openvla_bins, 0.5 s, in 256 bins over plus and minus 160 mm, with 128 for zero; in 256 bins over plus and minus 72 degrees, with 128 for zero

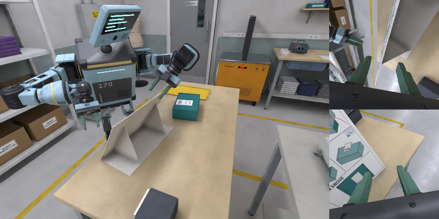R -366 83 839, 30 91 -28, -93 21 -32, 50. L -41 -81 795, -61 73 30, 73 67 -13, 50. Base. Camera 650, -2 -86 -51

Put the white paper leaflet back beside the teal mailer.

done
